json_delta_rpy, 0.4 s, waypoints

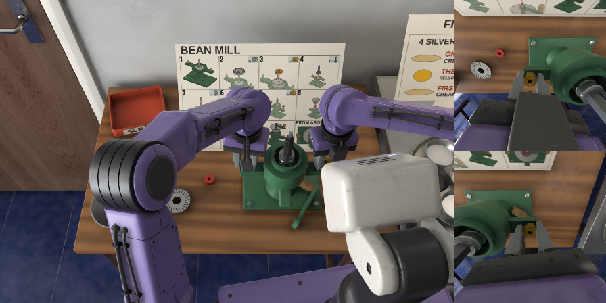R 432 -129 134, 0 0 -100, 0 -100 0, 27. L 465 58 134, 0 0 -100, -36 -93 0, 26. Base. Camera -34 160 979, 54 -6 -84, -16 -99 -3

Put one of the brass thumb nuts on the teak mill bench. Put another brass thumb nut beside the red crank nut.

{"right": {"position": {"x": 0.2, "y": -0.1, "z": 0.0}, "rotation": {"roll": 0.0, "pitch": 0.0, "yaw": 61.7}, "grip": 0.00}, "left": {"position": {"x": -0.1, "y": 0.6, "z": -0.3}, "rotation": {"roll": 0.3, "pitch": -0.2, "yaw": 61.8}, "grip": 0.00}}
